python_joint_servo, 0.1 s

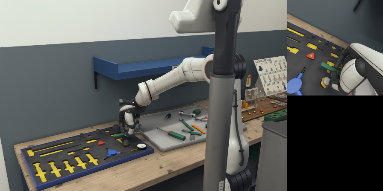R joints -11 1 116 -5 28 3, 615 144 875, 0 15 -99, 100 3 1, 2, tips 25 50 154, 26 82 156, 9 64 89, -14 60 80, -31 59 72. Torso joints 344. Base. Camera -508 545 1436, 87 -39 -29, -41 -91 -1
arm.servo_j([-0.190, 0.024, 2.033, -0.079, 0.484, 0.057])
arm.gripper.move(0.002)
arm.move_thumb(0.025, 0.050, 0.154)
arm.move_index(0.026, 0.082, 0.156)
arm.move_middle(0.009, 0.064, 0.089)
arm.move_ring(-0.014, 0.060, 0.080)
arm.move_little(-0.031, 0.059, 0.072)
torso.move(0.344)
base.move(0.000, 0.000, 0.000)

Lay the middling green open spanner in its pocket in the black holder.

arm.servo_j([-0.211, 0.038, 2.018, 0.182, 0.516, -0.317])
arm.gripper.move(0.000)
arm.move_thumb(0.026, 0.059, 0.150)
arm.move_index(0.027, 0.074, 0.153)
arm.move_ring(-0.015, 0.060, 0.079)
